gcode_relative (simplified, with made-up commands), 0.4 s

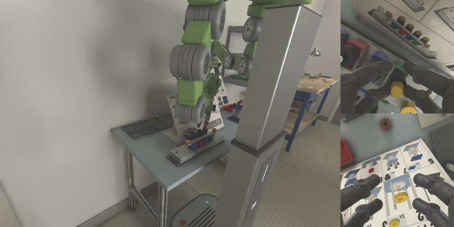R 481 -433 284, 0 0 -100, 35 94 0, 42, tips 19 -29 147, 18 29 147, -18 28 147, -18 -28 147. L 192 -12 117, 6 3 -100, 49 -87 0, 12, tips 19 14 147, 18 -14 147, -18 -15 147, -18 15 147. Base. Camera -329 688 551, 69 -60 -40, -64 -77 4

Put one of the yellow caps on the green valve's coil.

T1 G91 G1 X0.0 Y0.0 Z0.0 A0.0 B0.0 C0.0 S41.6
T2 G91 G1 X0.0 Y0.1 Z-0.3 A0.0 B0.0 C0.5 S29.0
T2 M100 (thumb) 0.0 7.9 0.0
T2 M100 (index) 0.0 -8.7 0.0
T2 M100 (middle) 0.0 -10.7 1.0
T2 M100 (ring) 0.0 11.1 1.0
